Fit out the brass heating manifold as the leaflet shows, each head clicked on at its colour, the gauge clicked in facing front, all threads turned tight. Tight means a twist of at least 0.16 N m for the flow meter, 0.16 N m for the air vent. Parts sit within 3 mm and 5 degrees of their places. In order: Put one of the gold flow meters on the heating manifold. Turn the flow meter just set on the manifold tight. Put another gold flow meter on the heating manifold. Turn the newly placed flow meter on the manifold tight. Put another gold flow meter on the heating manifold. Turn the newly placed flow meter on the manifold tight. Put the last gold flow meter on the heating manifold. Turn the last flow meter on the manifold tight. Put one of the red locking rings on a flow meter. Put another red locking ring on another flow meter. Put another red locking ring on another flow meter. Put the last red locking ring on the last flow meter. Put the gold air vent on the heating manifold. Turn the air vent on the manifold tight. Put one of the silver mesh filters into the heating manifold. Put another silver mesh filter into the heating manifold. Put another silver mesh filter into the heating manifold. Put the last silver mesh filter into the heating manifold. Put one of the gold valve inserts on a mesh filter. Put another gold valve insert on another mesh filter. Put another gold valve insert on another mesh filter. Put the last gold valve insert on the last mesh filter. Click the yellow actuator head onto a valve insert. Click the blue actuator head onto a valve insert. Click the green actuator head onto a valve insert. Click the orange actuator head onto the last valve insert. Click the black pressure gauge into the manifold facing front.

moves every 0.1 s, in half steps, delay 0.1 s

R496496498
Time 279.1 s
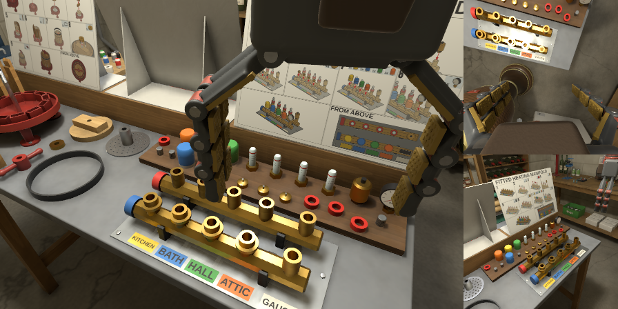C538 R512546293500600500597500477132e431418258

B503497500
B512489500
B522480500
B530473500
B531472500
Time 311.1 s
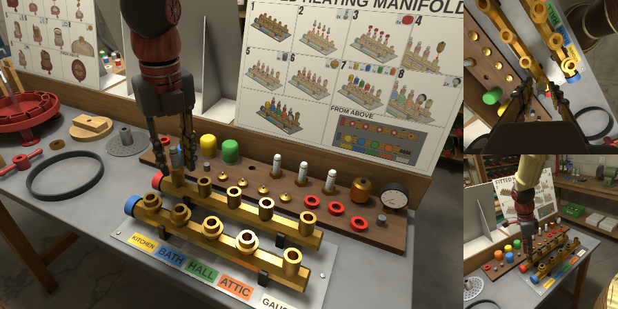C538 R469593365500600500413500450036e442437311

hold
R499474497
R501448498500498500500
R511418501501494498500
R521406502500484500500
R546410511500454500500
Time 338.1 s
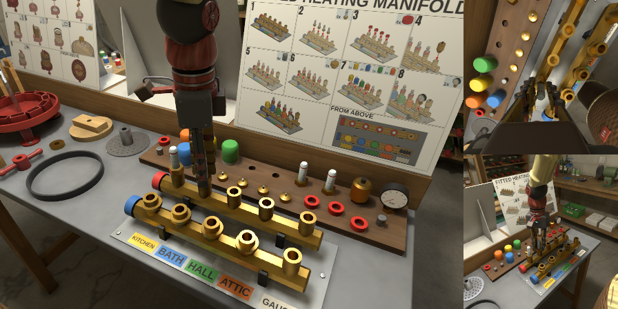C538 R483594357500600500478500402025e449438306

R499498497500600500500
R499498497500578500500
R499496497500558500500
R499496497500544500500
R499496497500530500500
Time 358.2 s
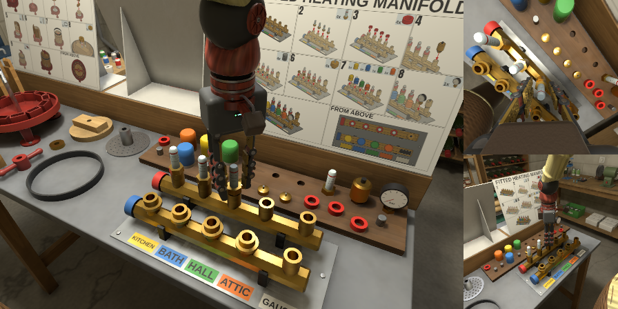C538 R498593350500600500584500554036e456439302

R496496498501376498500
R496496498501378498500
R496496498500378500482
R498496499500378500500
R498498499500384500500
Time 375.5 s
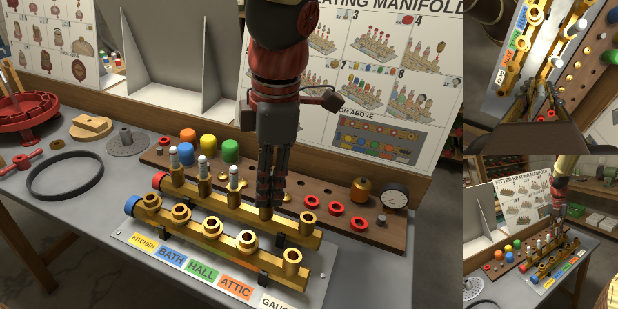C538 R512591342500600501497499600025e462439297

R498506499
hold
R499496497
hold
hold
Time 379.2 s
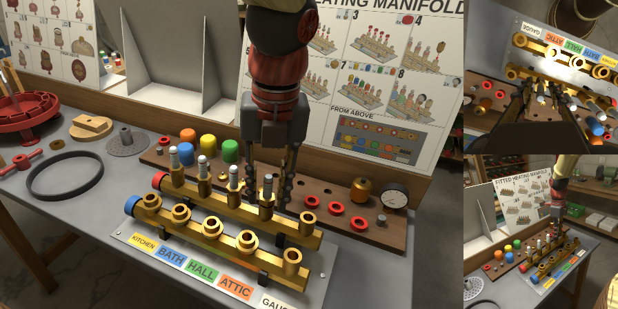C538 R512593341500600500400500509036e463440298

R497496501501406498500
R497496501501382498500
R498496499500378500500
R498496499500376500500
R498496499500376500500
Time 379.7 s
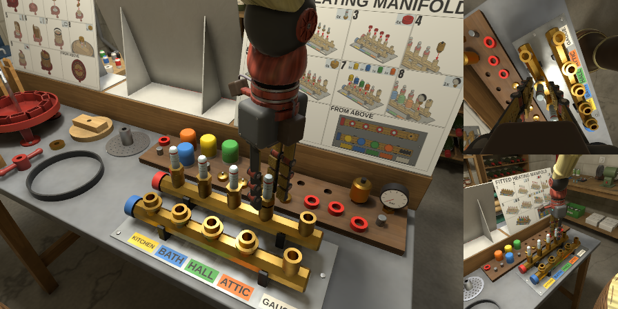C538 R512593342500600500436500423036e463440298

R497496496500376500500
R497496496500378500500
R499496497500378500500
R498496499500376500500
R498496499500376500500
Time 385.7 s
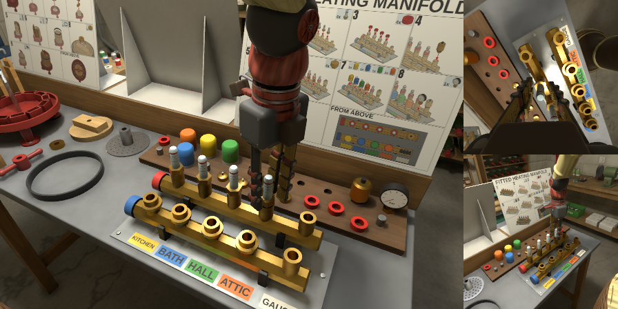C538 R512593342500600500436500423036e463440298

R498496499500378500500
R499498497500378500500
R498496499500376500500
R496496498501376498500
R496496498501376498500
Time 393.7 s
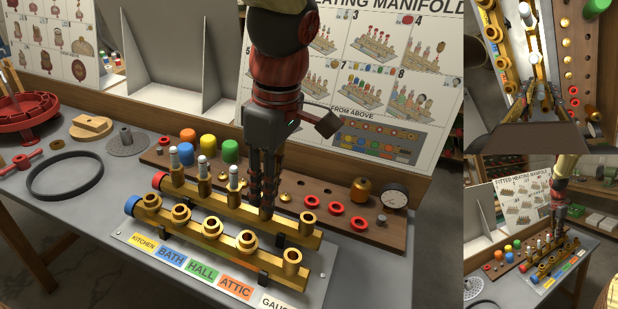C538 R512593342500600500559500581025e463441298

hold
hold
R496496498500544500500
R496496498500588500500
R496496498500612500500
R496496498500612500500
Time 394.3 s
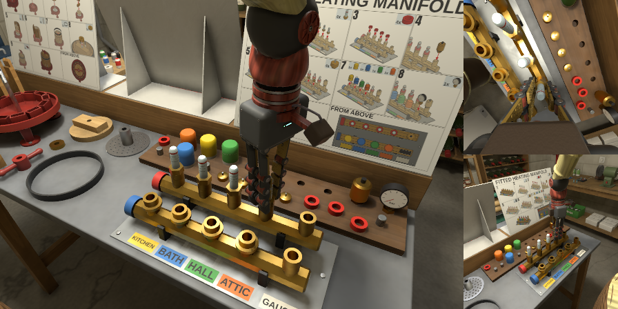C538 R512593342500600500590500544025e463441298

R496496498500612500500
R497496496500612500500
R497496496500612500500
R497496496500612500500
R496496498500612500500
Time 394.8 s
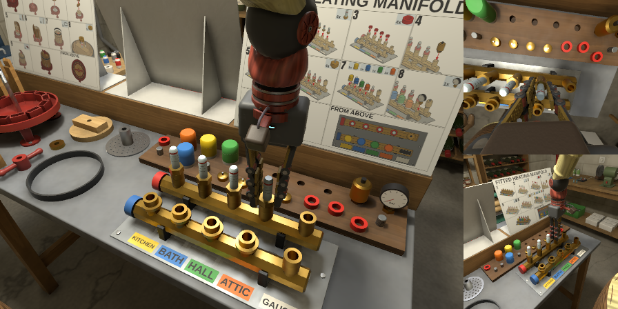C538 R512594342500600500586500449025e463441298

R496496498500612500500
R496496498500612500500
R497496496500612500500
R497496496500612500500
R497496496500612500500
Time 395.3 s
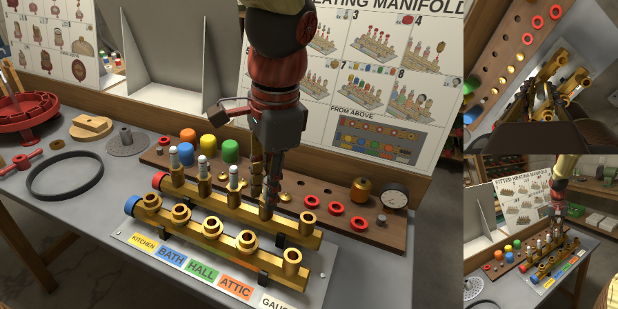C538 R512594342500600500514500401025e463441298

R496496498500612500500
R496496498500608500500
R496496498500594500500
R497496496502578501500
R497496496502558501500
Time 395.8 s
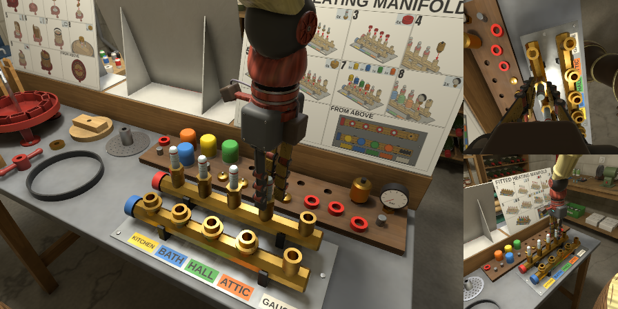C538 R512594342500600500427500432025e463441298

R496496498500542500500
R496496498500526500500
R496496498500514500500
R496496498500508500500
R496496498500506500500
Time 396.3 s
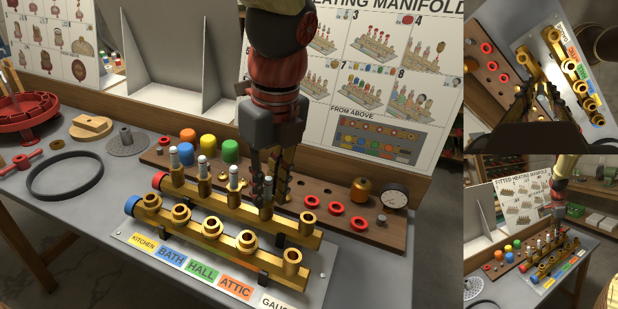C538 R512594342500600500414500449025e463441298

R496496498500506500500
R496496498500506500500
R496496498500500500500
hold
hold
hold
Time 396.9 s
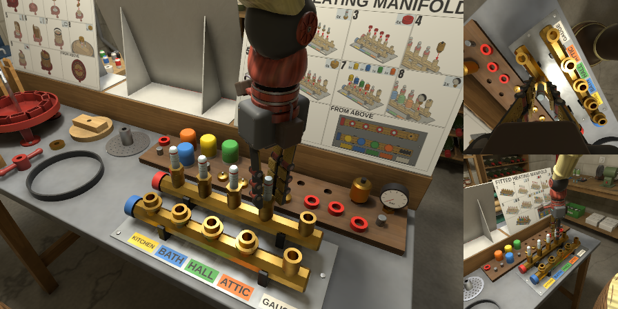C538 R512594342500600500413500451025e463441298

hold
R498496499500498500511
hold
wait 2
R498496499
hold
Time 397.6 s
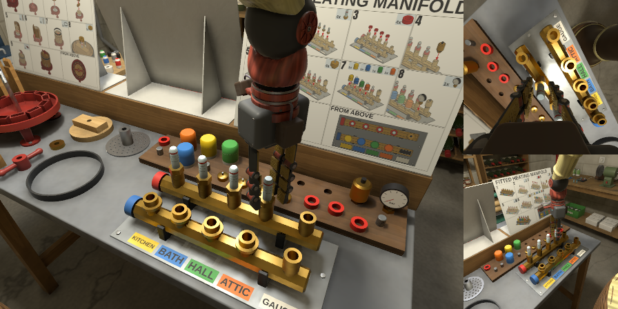C538 R512594342500600500413500450036e463441298

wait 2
R496472498
R496444500
R488414510501498498500
R474404521500490500504
R460412545500468500500
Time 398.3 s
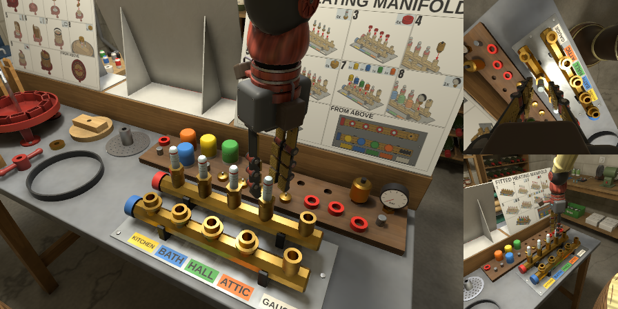C538 R511582343501600501414501449036e456433294

R446432565499448502500
R434460581499434502500
R428480587499428502500
R426500588499426502500
R426508586500426500500
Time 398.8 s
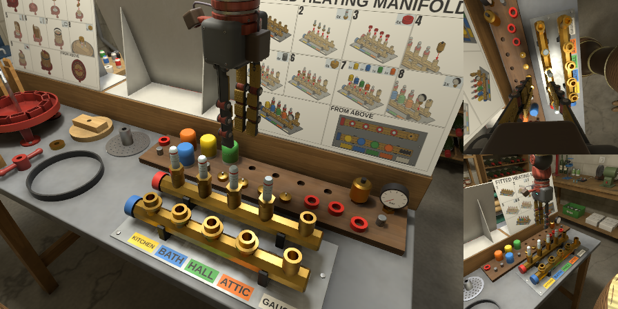C538 R496570362501600500449500414040e447431300

R427518585502426501500
R427524585502426501500
R429530586502428501500
R430536584502428501500
R431540582501430503500
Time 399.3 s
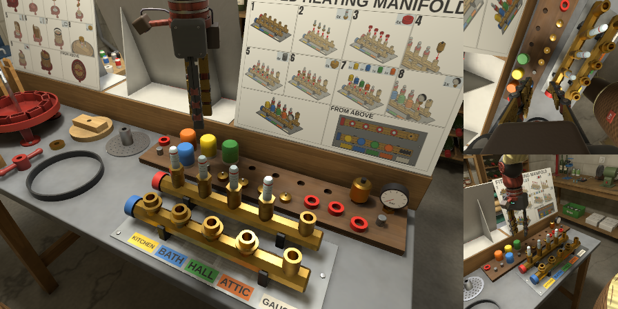C538 R478576384501600500511500401040e441437314

R432544580502430501500
R434546579502430501500
R435550577502430501500
R436556576502430501500
R441560571502432501500
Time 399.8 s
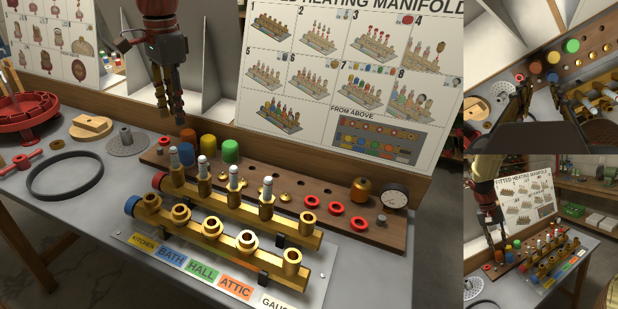C538 R463587403500600499562499421040e437447327

R453560555502446501500
R468556538502466501500
R485542517502484501500
R496524503
R502508496
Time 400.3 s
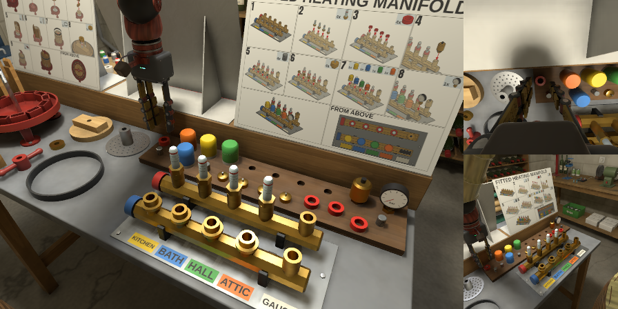C538 R452602416500600499588499452040e434460340

hold
hold
hold
hold
hold
R504498497
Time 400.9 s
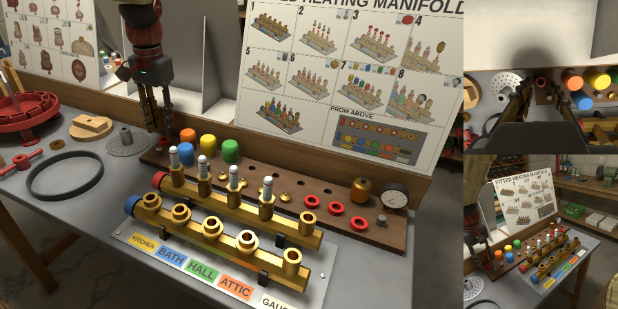C538 R452603416500600499588500452040e434461340

hold
R504498497
hold
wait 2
R500510496
R501524494503500499500
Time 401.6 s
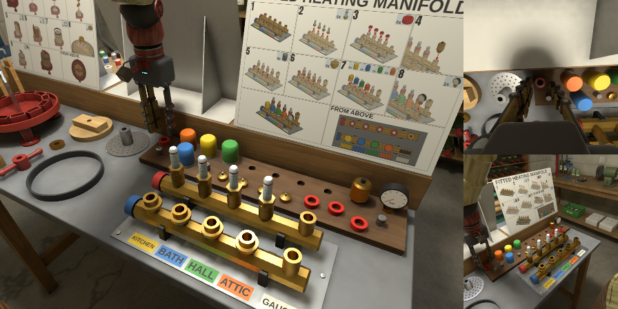C538 R453603416500600500588500452040e434461340

R501534494
R499530497502500501478
R501520498
R501512498500500500500
hold
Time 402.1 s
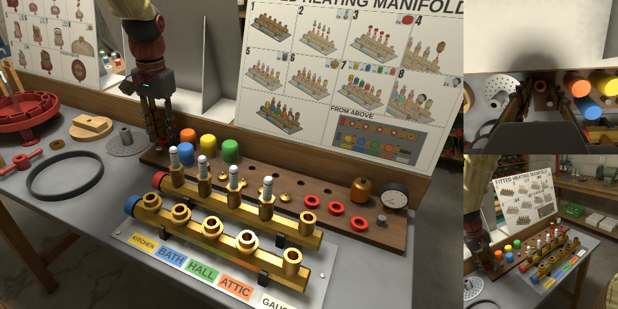C538 R453611415500600500588500452040e435465342

R500500496
hold
hold
hold
hold
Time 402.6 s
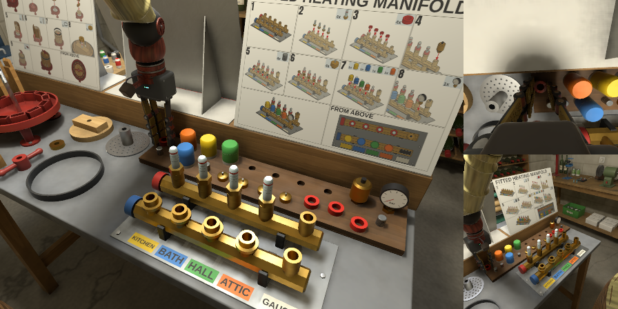C538 R453611415500600500588500452027e435466342

hold
R503474495
R504448487
R510420470
R516410445
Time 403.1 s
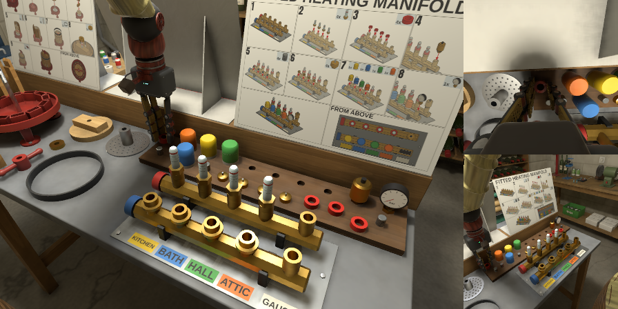C538 R453605414500600501588500452027e434459338

R524410429
R527422417
R531434410
R532442407
R535448401
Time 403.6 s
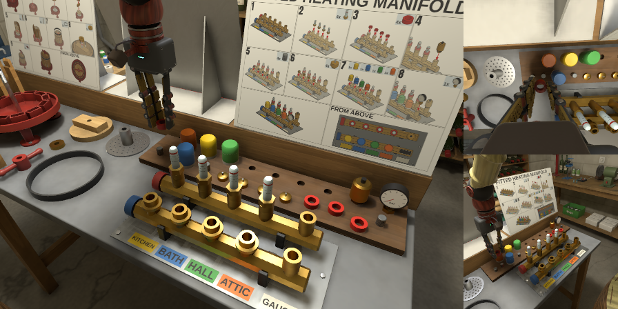C538 R459585395500600502588501452027e435440320

R535454397
R534460394
R531468400
R526484419
R519500443
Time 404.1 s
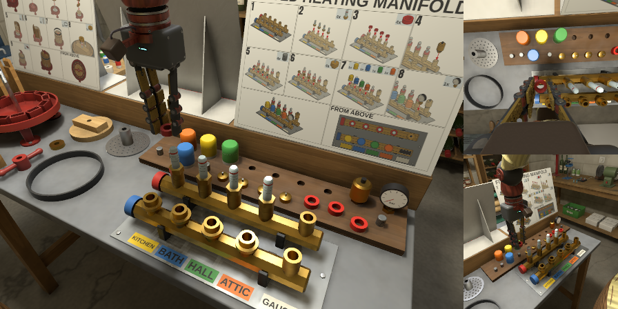C538 R467576372500600502588501452027e436431304

R510512470
R503514488498498499500
R499508497
hold
R499496497
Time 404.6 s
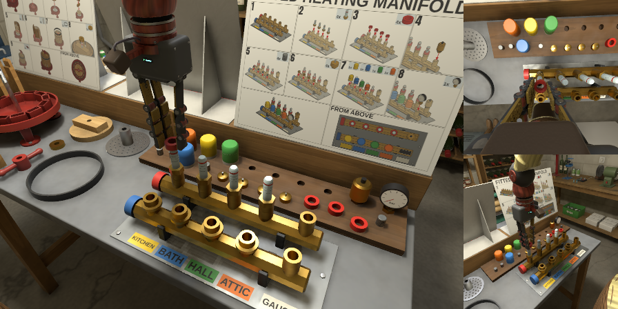C538 R470578365500600500588500452027e437430301

hold
R499498497
hold
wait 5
R498500499
R497504501
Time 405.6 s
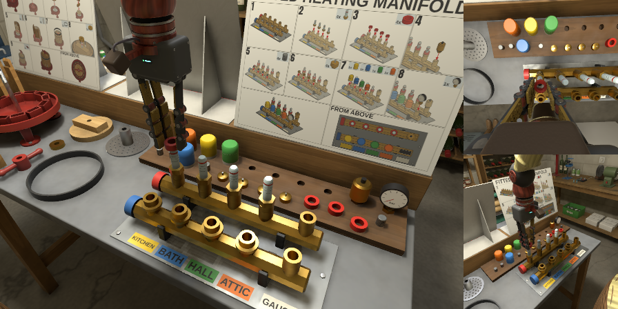C538 R470578365500600500588500452027e437430302

R497508501
R498508499
R499508497
R499508497
R501508498
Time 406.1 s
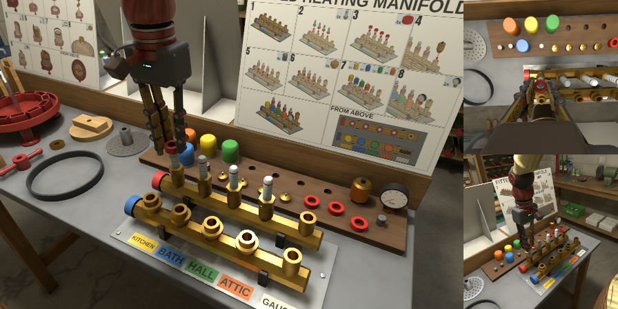C538 R469581365500600500588500452027e438431303

R501508498
R499508497
R499508497
R499508497
R499508497
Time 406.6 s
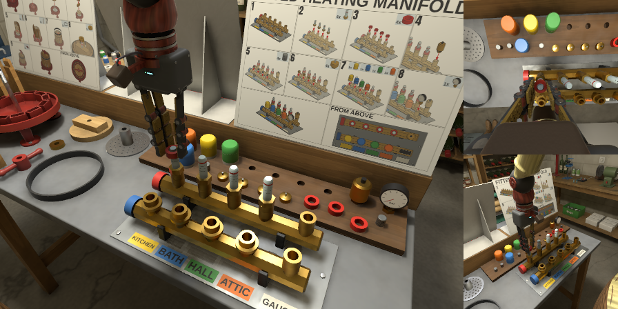C538 R469584365500600500588500452027e439433305

R498508499
R500508500
R501508498
R501508498
R499508497
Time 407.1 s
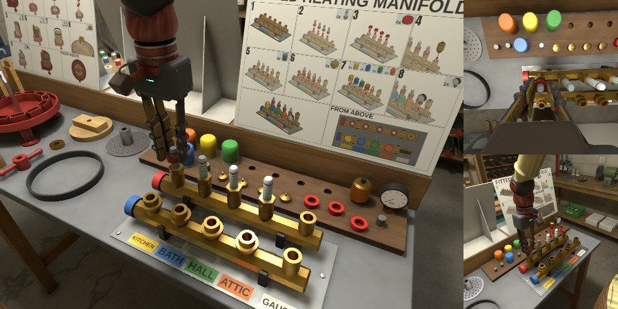C538 R469586365500600500588500452027e439434306

R499508497
R499508497
R499508497
R500508500
R500508500
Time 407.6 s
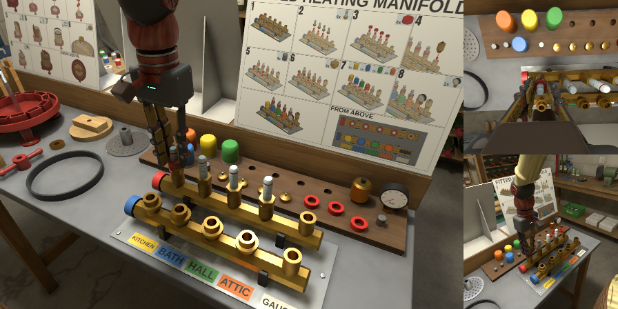C538 R469590365500600500588500452027e440436308

R499504497500500500513
hold
R499498497
hold
hold
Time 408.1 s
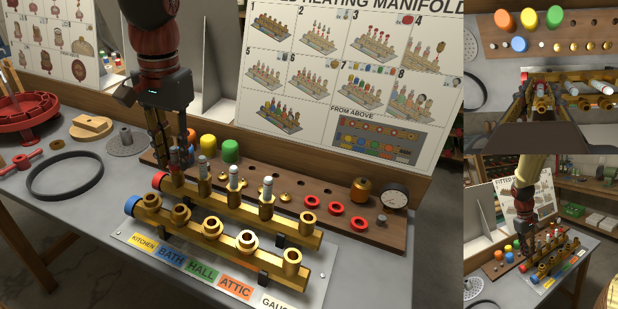C538 R469591365500600500588500452033e440437308

hold
hold
hold
R499474497
R502450496
R513422495500502500500
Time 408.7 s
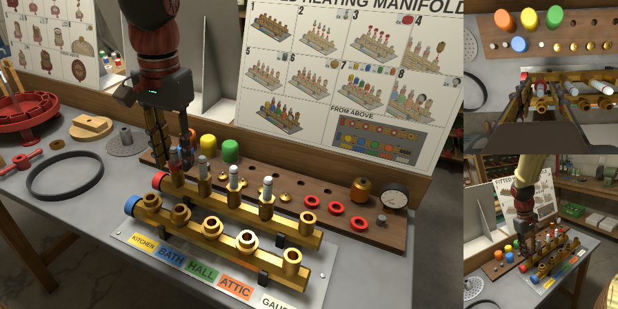C538 R469588365500600500588500452040e439434306

R530414493500506500500
R560428491500514500500
R587458487500522500500
R603490486499526502500
R607512486500526500500
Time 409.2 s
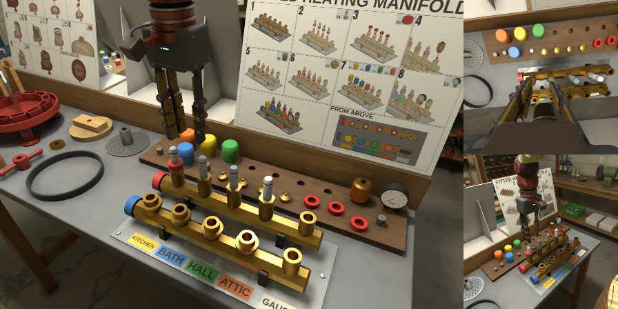C538 R483573363500600501582500443040e443430300

R605528485498526499500
R601534485499526497500
R596540485499526497500
R593546483501526498500
R592552485501524498500
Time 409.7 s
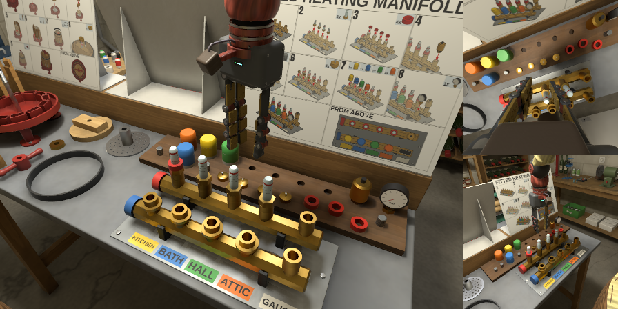C538 R507580360499600500568501427040e456437303

R591554487501524498500
R588556488500524496500
R582556487500524496500
R567552491499520497500
R550542493501516498500
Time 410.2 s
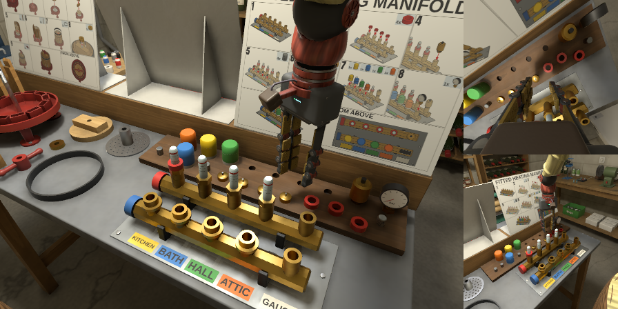C538 R530595357499600500551500414040e473451307

R529528494
R511516496
hold
R496502498
hold
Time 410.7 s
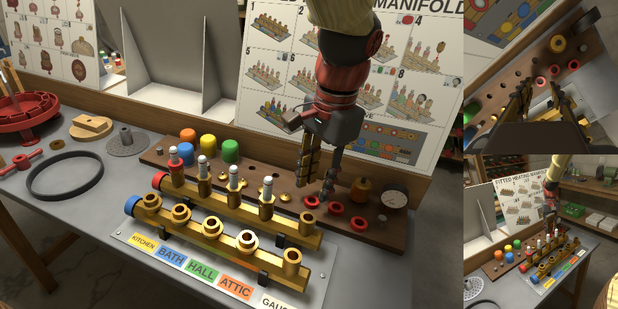C538 R538602356499600500545500411040e479458308

hold
hold
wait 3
R496494498
R496494500
hold
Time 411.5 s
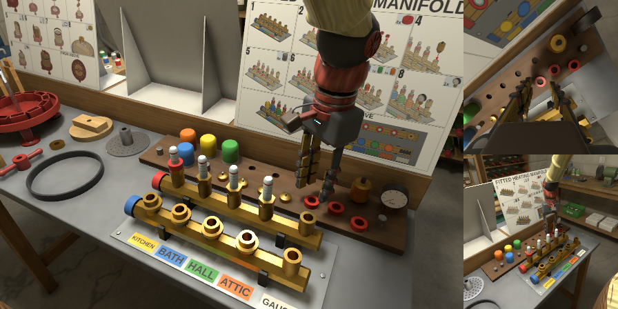C538 R538603356500600500545500411040e479458308

R496496498
hold
hold
R496512498
R496526498
R496536498
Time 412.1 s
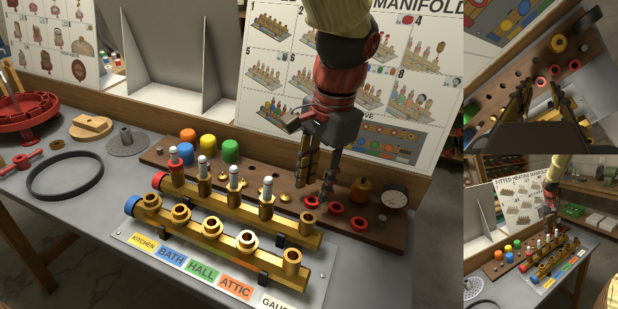C538 R537606356499600500545500411040e480460309

R500530500501502498478
R498522499
R496510498
R498500499
hold
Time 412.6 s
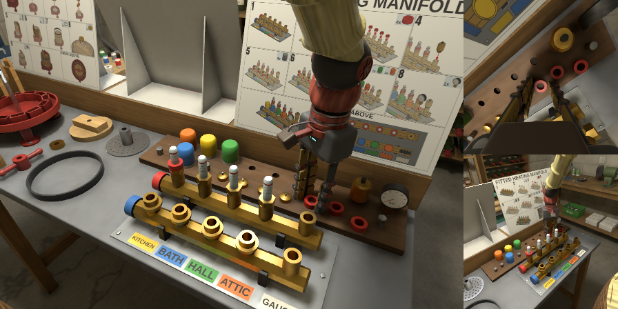C538 R537611356500600500544500410034e482464310

hold
hold
hold
R495472497
R490444497500498500500
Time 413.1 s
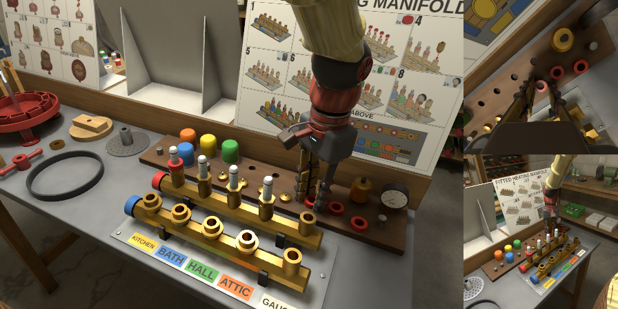C538 R537610356500600500544500410027e481463310

R478412500500494500500
R459402498499490502500
R443400499500484500500
R426410497499478502500
R411424499497472501500
